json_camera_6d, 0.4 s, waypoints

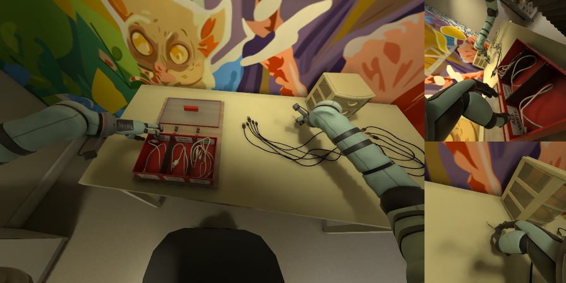R 383 -74 670, -28 39 88, 75 -48 45, 0, tips 27 65 79, 24 94 101, 5 34 54. L -222 -19 497, 6 24 97, -97 25 0, 47, tips 17 -20 105, 18 -73 106, 3 -86 105. Base. Head 2 44. Camera 532, -1 -55 -84
{"right": {"position": [0.383, -0.074, 0.670], "rotation": [-0.597, -0.785, 0.162, 0.752, -0.478, 0.454], "gripper": 0.000, "thumb": [0.027, 0.065, 0.079], "index": [0.024, 0.094, 0.101], "middle": [0.005, 0.034, 0.054]}, "left": {"position": [-0.222, -0.019, 0.497], "rotation": [0.244, 0.938, -0.246, -0.968, 0.251, -0.001], "gripper": 0.047, "thumb": [0.017, -0.020, 0.105], "index": [0.018, -0.073, 0.106], "middle": [0.003, -0.086, 0.105]}, "base": [0.000, 0.000, 0.000], "head": [0.028, 0.768]}

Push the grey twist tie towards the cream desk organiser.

{"right": {"position": [0.391, -0.067, 0.666], "rotation": [-0.806, -0.582, 0.105, 0.530, -0.632, 0.566], "gripper": 0.000, "thumb": [0.028, 0.066, 0.079], "index": [0.023, 0.090, 0.103], "middle": [0.004, 0.034, 0.054]}, "left": {"position": [-0.222, -0.019, 0.497], "rotation": [0.244, 0.938, -0.246, -0.968, 0.251, -0.001], "gripper": 0.046, "thumb": [0.017, -0.020, 0.104], "index": [0.018, -0.072, 0.106], "middle": [0.003, -0.086, 0.105]}, "base": [0.000, 0.000, 0.000], "head": [0.026, 0.766]}
